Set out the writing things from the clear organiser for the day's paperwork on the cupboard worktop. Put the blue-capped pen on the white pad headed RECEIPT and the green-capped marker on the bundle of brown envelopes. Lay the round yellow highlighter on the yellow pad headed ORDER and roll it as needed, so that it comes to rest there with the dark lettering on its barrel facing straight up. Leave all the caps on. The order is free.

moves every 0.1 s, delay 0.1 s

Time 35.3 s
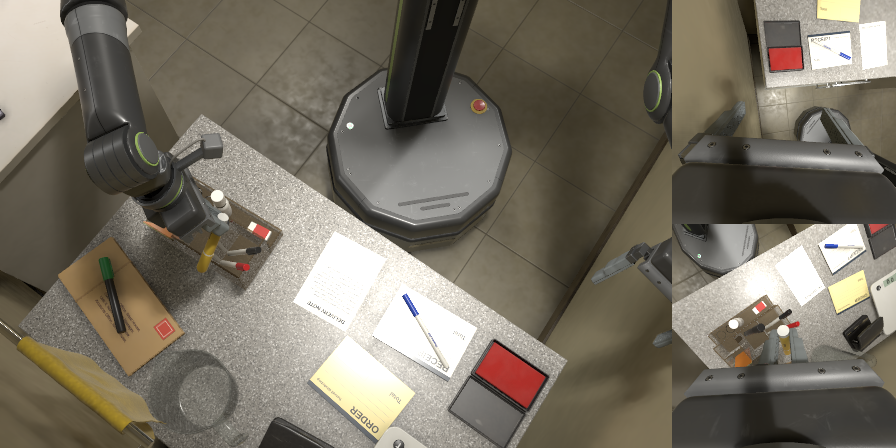C572 R461725321535593491551473418015e426674397 L604725290465592484432486572110e626704367

R517509487487489506500
R518510487487489506500
R518510486486489505500
R519511486485490505500
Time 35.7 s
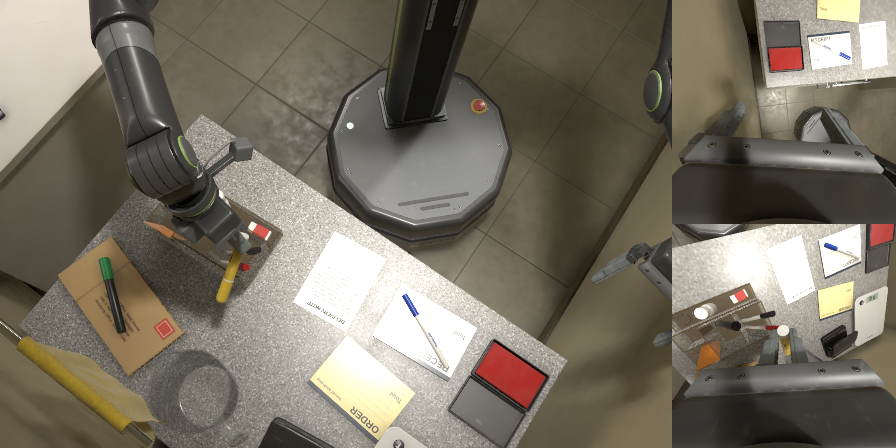C572 R468730314529593478567464435015e431686396 L604725290465592484432486572110e626704367

R520511485485491506500
R521511484485492506500
R523512483485492506500
R525513482485492507500
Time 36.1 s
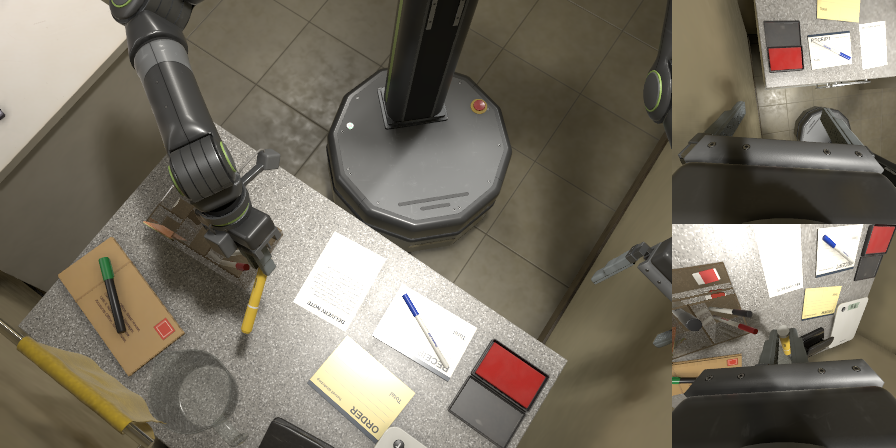C572 R477736306525589461578458454015e441700396 L604725290465592484432486572110e626704367

R527514480485494508500
R528515479484495508500
R529517478485495510500
R530518477486496512500
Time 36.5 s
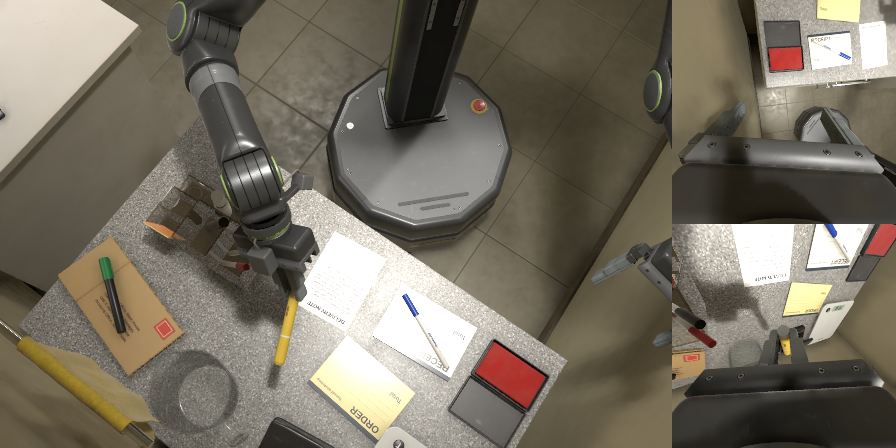C572 R489743296520580444587459472015e460717396 L604726290465592484432486572110e626704367

R531518477488497513500
R531518477491497515500
R528518479493496517500
R526519481496496517500
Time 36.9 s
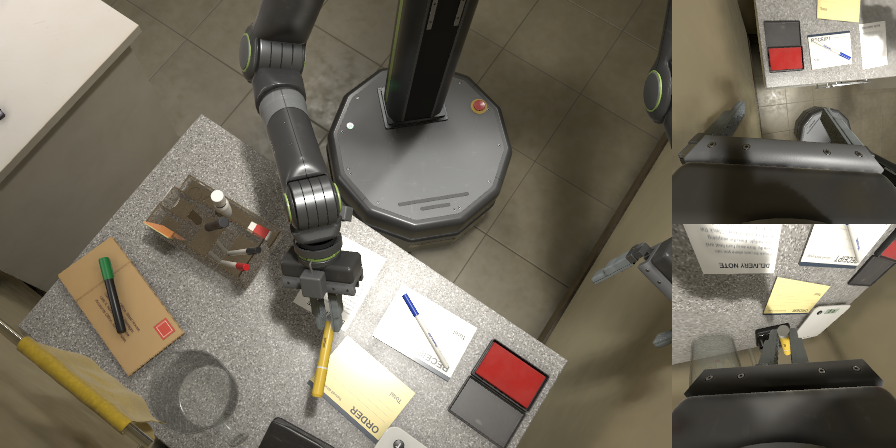C572 R502752285507573432596476483015e486728392 L604725290465592484432486572110e626704367

R523520484499496516500
R520521488502496514500
R513523493505497508500
R507523497506499504500
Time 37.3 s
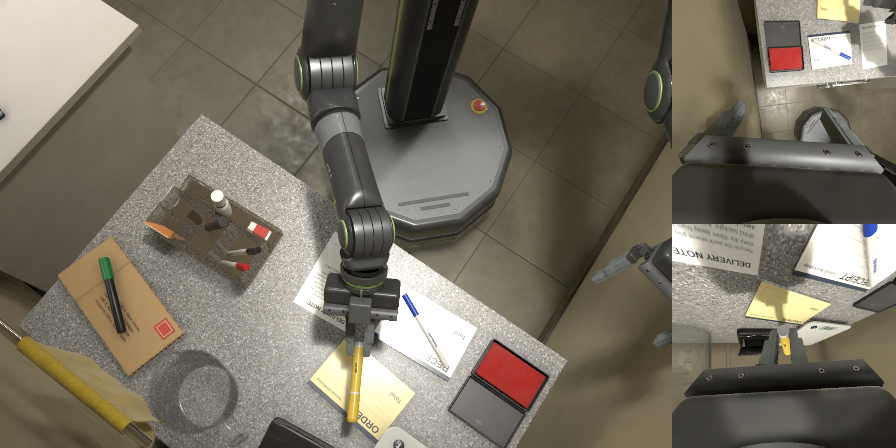C572 R512762278495574433599498490015e501728386 L604725290465592484432486572110e626704367

R502514501
R500503502501500500500
hold
hold
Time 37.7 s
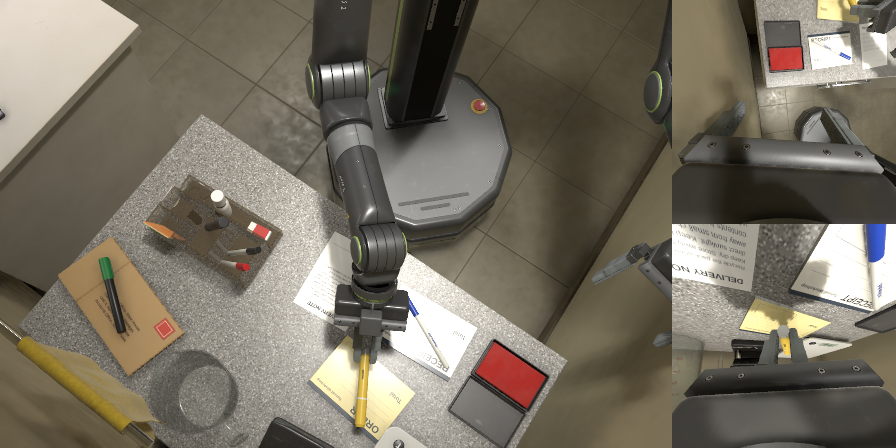C572 R513767278494577436600500490015e502728385 L604725290465592484432486572110e626704367

hold
hold
hold
R499499500
hold
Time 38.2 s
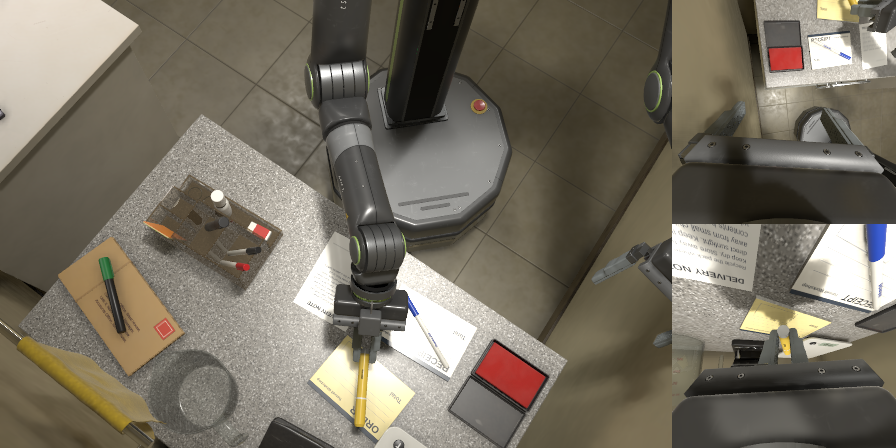C572 R512767278494577436600500490015e502728385 L604726290465592484432486572110e626704367

R500499501
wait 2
R501505502
R501512502
R501512501
